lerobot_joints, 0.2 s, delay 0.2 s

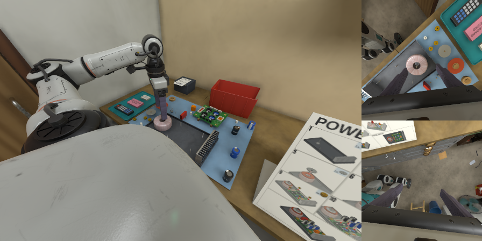R joints 30 117 -7 120 123 -99 23, 275 -416 216, 0 0 -100, 0 -100 0, 128. L joints 92 105 -78 116 -84 102 1, 281 501 98, 0 0 -100, 19 98 0, 96. Torso joints 364. Base. Head 58 42. Camera 115 70 439, 40 63 -67, 84 -54 0
{"right_j1.pos": 29.9, "right_j2.pos": 117.1, "right_j3.pos": -7.0, "right_j4.pos": 119.7, "right_j5.pos": 123.3, "right_j6.pos": -98.8, "right_j7.pos": 23.4, "right_grip.pos": 100, "left_j1.pos": 92.0, "left_j2.pos": 104.7, "left_j3.pos": -78.4, "left_j4.pos": 116.5, "left_j5.pos": -84.1, "left_j6.pos": 102.0, "left_j7.pos": 1.2, "left_grip.pos": 75, "t1.pos": 363.6, "forward.pos": 0.0, "left.pos": 0.0, "turn_left.pos": 0.0, "pan.pos": 57.5, "tilt.pos": 42.0}

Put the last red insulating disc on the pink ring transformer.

{"right_j1.pos": 29.8, "right_j2.pos": 117.1, "right_j3.pos": -6.9, "right_j4.pos": 119.7, "right_j5.pos": 123.3, "right_j6.pos": -98.8, "right_j7.pos": 23.4, "right_grip.pos": 100, "left_j1.pos": 88.7, "left_j2.pos": 99.6, "left_j3.pos": -77.9, "left_j4.pos": 99.2, "left_j5.pos": -88.1, "left_j6.pos": 100.7, "left_j7.pos": 4.7, "left_grip.pos": 68, "t1.pos": 363.6, "forward.pos": 0.0, "left.pos": 0.0, "turn_left.pos": 0.0, "pan.pos": 57.4, "tilt.pos": 42.0}
